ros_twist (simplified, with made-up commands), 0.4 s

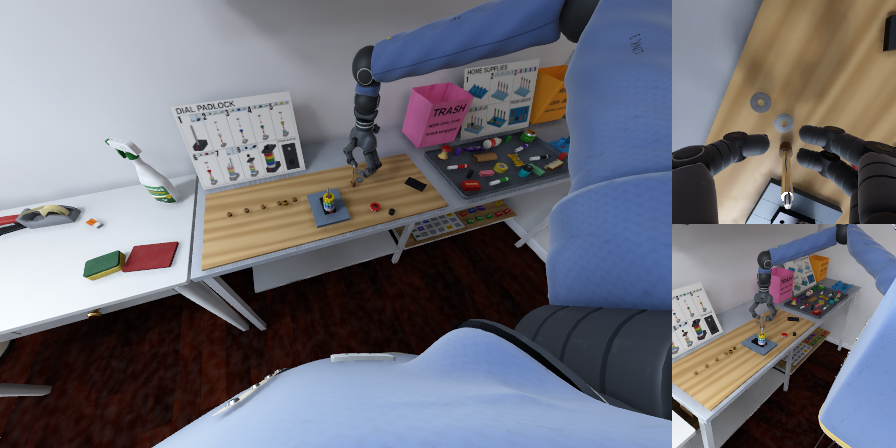R 803 -261 63, -1 1 -100, -87 -49 1, 32, tips 0 -28 158, 15 26 160, -15 26 160. Base. Camera 131 -22 637, 59 -13 -79, -21 -98 0

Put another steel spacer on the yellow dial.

twist: {linear: {x: 0.008, y: -0.008, z: -0.042}, angular: {x: 0.01, y: 0.01, z: 0.00}}
gripper: {position: 0.032}
thumb: {thumb_x: 0.000, thumb_y: 0.000, thumb_z: 0.000}
index: {index_x: 0.000, index_y: 0.000, index_z: 0.000}
middle: {middle_x: 0.000, middle_y: 0.000, middle_z: 0.000}
cmd_vel: {linear: {x: 0.000, y: 0.000}, angular: {z: 0.000}}
